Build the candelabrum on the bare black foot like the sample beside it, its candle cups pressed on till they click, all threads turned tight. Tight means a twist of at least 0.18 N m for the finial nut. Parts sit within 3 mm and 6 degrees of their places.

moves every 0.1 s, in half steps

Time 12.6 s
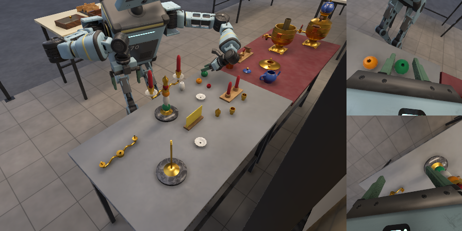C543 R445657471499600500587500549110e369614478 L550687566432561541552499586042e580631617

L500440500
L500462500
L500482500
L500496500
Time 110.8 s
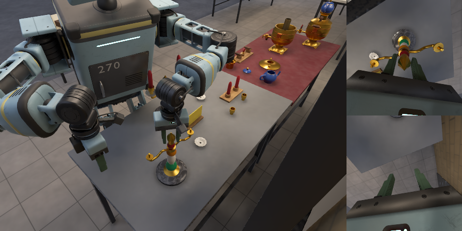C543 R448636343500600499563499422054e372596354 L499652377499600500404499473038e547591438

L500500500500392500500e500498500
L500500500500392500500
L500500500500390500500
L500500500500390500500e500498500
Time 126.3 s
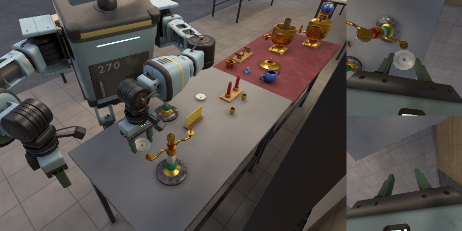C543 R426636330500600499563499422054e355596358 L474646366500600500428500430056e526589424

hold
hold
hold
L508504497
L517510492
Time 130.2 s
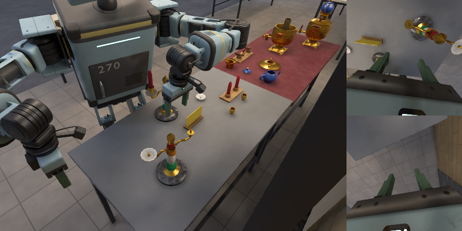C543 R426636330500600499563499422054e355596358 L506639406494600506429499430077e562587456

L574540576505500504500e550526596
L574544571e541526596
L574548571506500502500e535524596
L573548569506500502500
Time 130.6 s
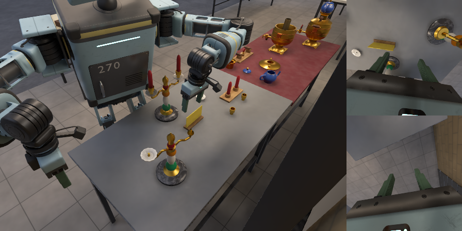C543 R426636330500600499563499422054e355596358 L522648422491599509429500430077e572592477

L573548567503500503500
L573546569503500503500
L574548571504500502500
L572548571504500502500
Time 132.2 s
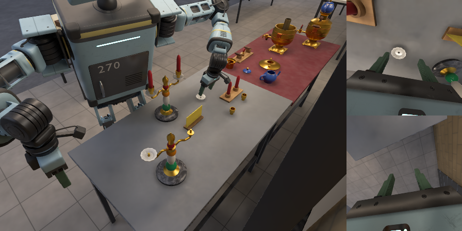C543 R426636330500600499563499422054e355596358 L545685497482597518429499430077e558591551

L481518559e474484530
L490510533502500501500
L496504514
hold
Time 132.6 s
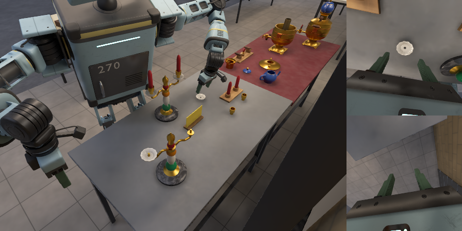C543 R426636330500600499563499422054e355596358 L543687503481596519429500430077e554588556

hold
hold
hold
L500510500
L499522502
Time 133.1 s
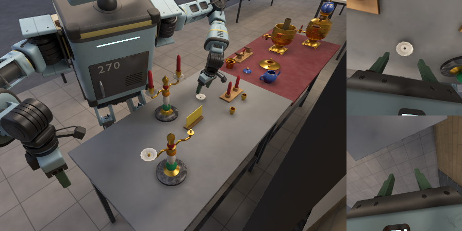C543 R426636330500600499563499422054e355596358 L543688503481596519429500430077e554589555

L496538505
L496548505
L496546505
L496540505
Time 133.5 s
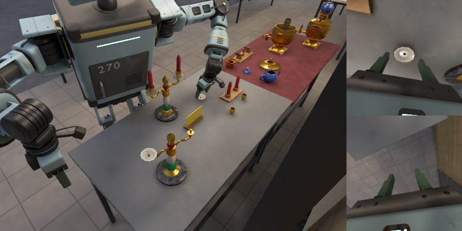C543 R426636330500600499563499422054e355596358 L542697504481596519429500430077e558591550

L497534503
L498526504
L499514502
hold
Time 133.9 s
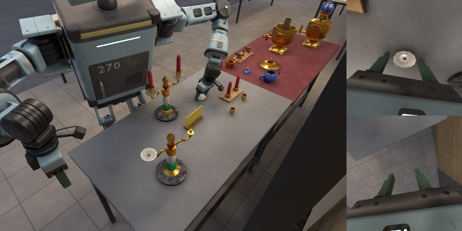C543 R426636330500600499563499422054e355596358 L542702504481596519429500430077e561593547

hold
L500500500500502500473
hold
hold
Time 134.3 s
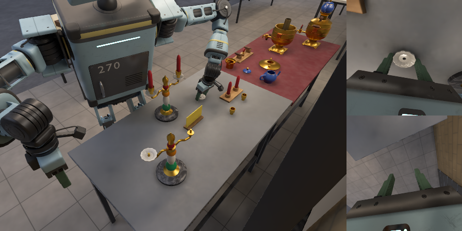C543 R426636330500600499563499422054e355596358 L542702504481596519428500430057e561593547

hold
L500496500
L500484500500498500492
L502468496
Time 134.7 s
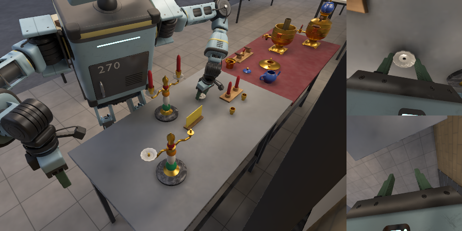C543 R426636330500600499563499422054e355596358 L542700504481596519429500430057e560593548

L507454483500500500500
L513448464500504500500
L525452439500504500500
L532458416500506500500
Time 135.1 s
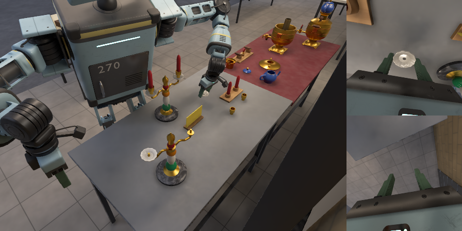C543 R426636330500600499563499422054e355596358 L545689495482597519427500432057e560592549

L537462405500506500500
L538464403500506500500
L532462402500506500500
L523458403501506498500
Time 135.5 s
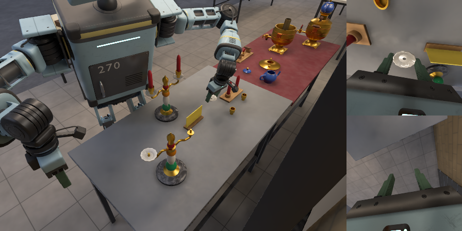C543 R426636330500600499563499422054e355596358 L552681474483596520424500435057e567597535

L509452404501506498500e532506422
L496450404500506500500
L483446408500506500500
L468448414500506500500
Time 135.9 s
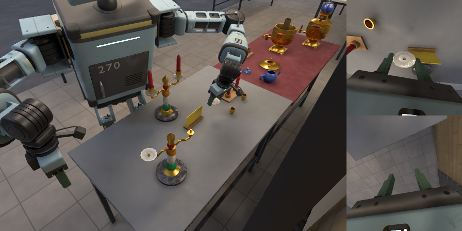C543 R426636330500600499563499422054e355596358 L550670454484596521421501439057e573598518

L454446421500506500500
L443446425499506502500
L439446430
L436446431500504500500
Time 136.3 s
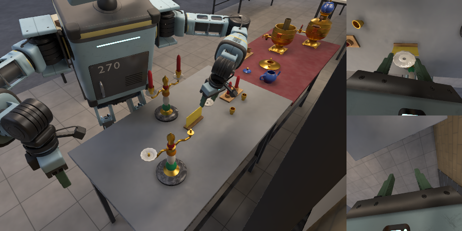C543 R426636330500600499563499422054e355596358 L538658438485596521419500442057e575597500

L437450429500506500500e494482404
L440452423500506500500e488478401
L442458418500506500500e480482400
L446466413500506500500e472486398
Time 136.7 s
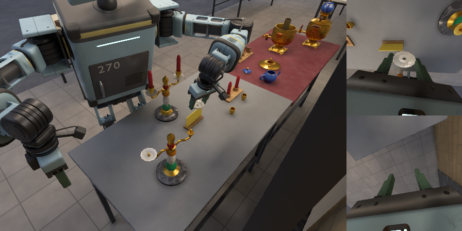C543 R426636330500600499563499422054e355596358 L525648422486596523416501446057e572593479

L453476408499506502500e465488400
L459484404499506502500
L464490402498506499500
L471496407498506499500
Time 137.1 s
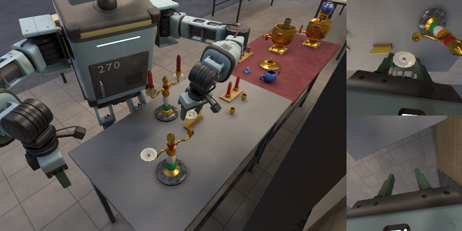C543 R426636330500600499563499422054e355596358 L516645401487596523414500450057e563591458

L481502428498504499500
L489502454498502499500
L496502479
hold
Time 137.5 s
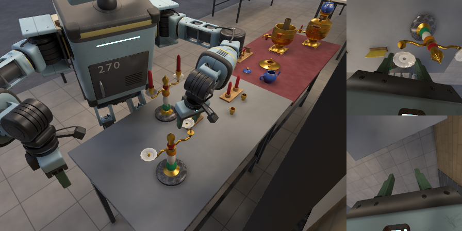C543 R426636330500600499563499422054e355596358 L513645392487596523413500451057e557592448

hold
hold
L500500500
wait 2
L512508497
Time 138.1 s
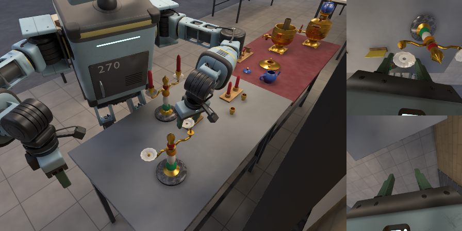C543 R426636330500600499563499422054e355596358 L514645392487597523413500451057e557592448

L522516494
L521520496502500501500
L513522499
L507520499
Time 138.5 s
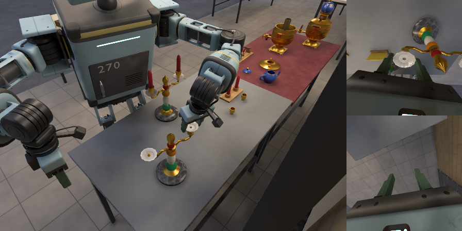C543 R426636330500600499563499422054e355596358 L517650392487596524413500451057e557594449

L503518499e500502500
L500512500
hold
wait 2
L500506500
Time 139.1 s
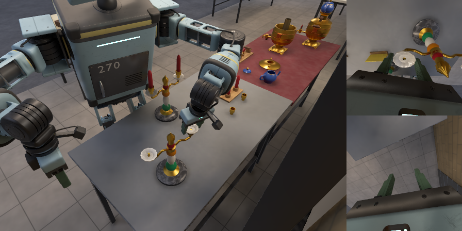C543 R426636330500600499563499422054e355596358 L518652392487596524413500451057e557594449

L500512500
L500516500
L500514500
L500510500
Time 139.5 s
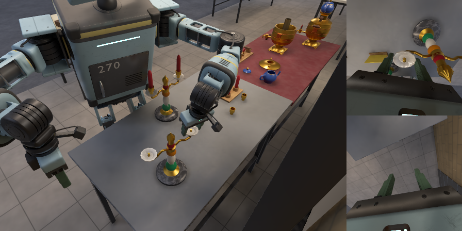C543 R426636330500600499563499422054e355596358 L518655392487596524413500451057e557596449

hold
hold
L500502500500500500520
hold
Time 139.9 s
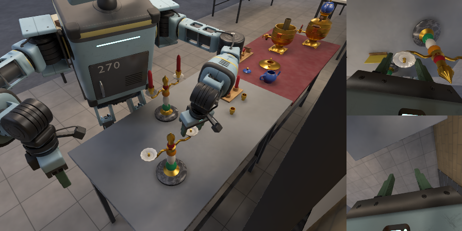C543 R426636330500600499563499422054e355596358 L518655392487596524413500451068e557596449

hold
hold
L500496500
L501482498
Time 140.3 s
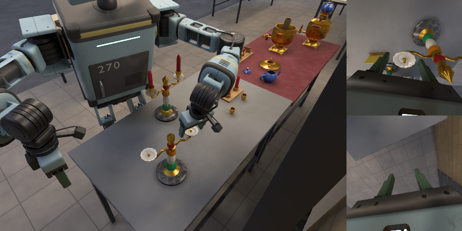C543 R426636330500600499563499422054e355596358 L518655392487596524413500451077e557596449

L506466501500500500473
L523456523498500499500
L544456550496500498500
L558470571494500498500e550478581
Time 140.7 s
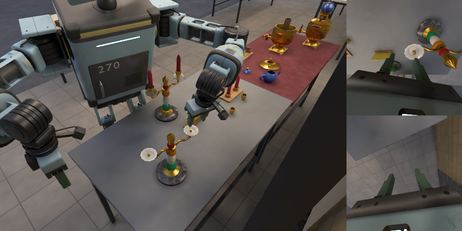C543 R426636330500600499563499422054e355596358 L524646398488597521413500451050e562592455

L566490583493500495500e552486597
L568512589495500496500e547500603
L567526586494500498500e537510606
L564536583494500498500e528514606
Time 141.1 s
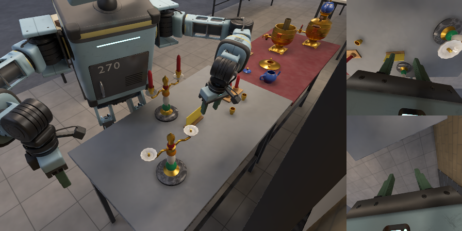C543 R426636330500600499563499422054e355596358 L539649416491598516413500451050e572592477

L564542583493500495500e520514605
L563550582493500495500e514516604
L562552579493500495500e506514601
L562552579493500497500
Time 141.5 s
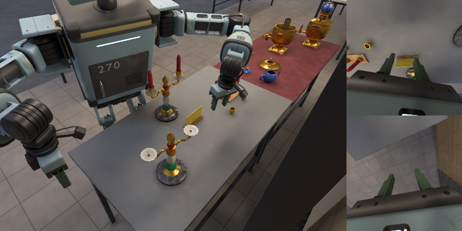C543 R426636330500600499563499422054e355596358 L553659434494599511413500451050e575595499

L562552579493502497500
L562552579495502496500
L562552577495500496500
L562552577493500495500
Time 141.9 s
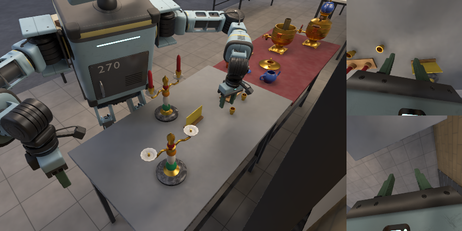C543 R426636330500600499563499422054e355596358 L566671450496600506413500451050e573597519

L562552579493500495500
L560550578493500495500
L556548572493500497500
L543536556494500498500
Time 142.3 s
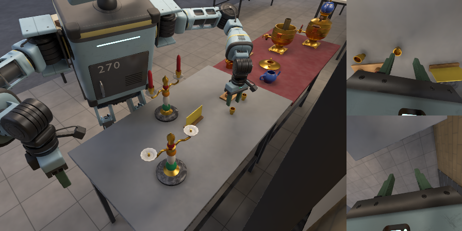C543 R426636330500600499563499422054e355596358 L579681466499600501413500451050e568596534

L528524536
L514512517
hold
hold
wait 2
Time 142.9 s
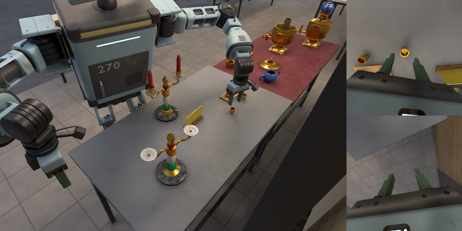C543 R426636330500600499563499422054e355596358 L582684469499600501413500451050e566595537

L500510500
L500522500499500497500
L500538500
L499546502
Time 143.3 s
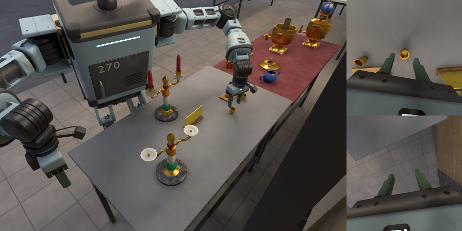C543 R426636330500600499563499422054e355596358 L582688469501600500413501451050e567596535

L497546501
L500542500
L500534500
L500526500
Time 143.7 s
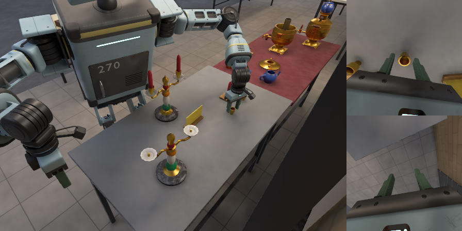C543 R426636330500600499563499422054e355596358 L581697469500600500413500451050e569599532

L500514500
hold
hold
L500498500500500500470
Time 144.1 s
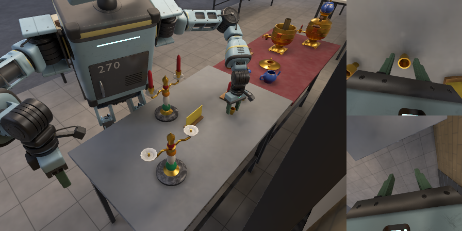C543 R426636330500600499563499422054e355596358 L581699469500600500413501451050e569599531

hold
hold
hold
L500498500
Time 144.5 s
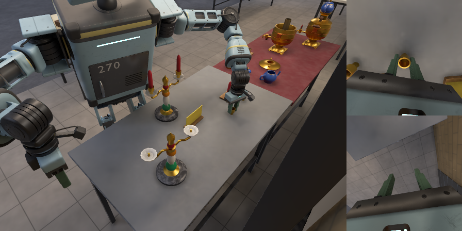C543 R426636330500600499563499422054e355596358 L581699469500600500413500451028e569599531

L500486500
L497468497
L490452487
L479444473
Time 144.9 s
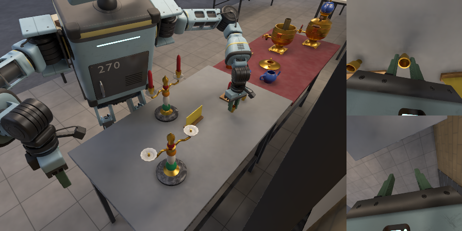C543 R426636330500600499563499422054e355596358 L581693468501600500413501451028e568598533

L461446450
L446452433
L440454423e520502450
L438454423
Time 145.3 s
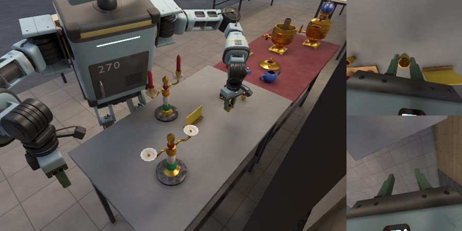C543 R426636330500600499563499422054e355596358 L570682456501600500413501451028e570598527

L438454423
L437456425
L437454425
L437454425499498502500
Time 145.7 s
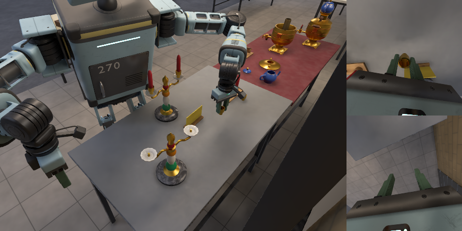C543 R426636330500600499563499422054e355596358 L556672439501600500413501451028e574598512

L437456425e508492416
L440454423e503486408
L440454423
L437456425
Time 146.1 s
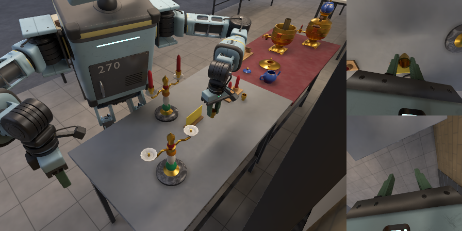C543 R426636330500600499563499422054e355596358 L543662423500600500413500451028e575596493

L437454425
L439454425
L438454423
L437454425e468476408
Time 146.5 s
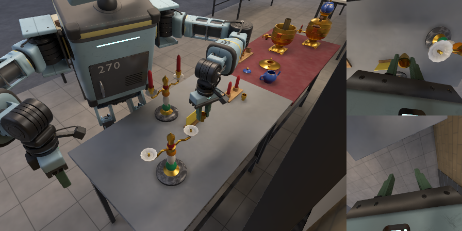C543 R426636330500600499563499422054e355596358 L529652407500600501413500451028e570594472

L441454426498500499500e463472414
L444458432
L457470449
L473482466
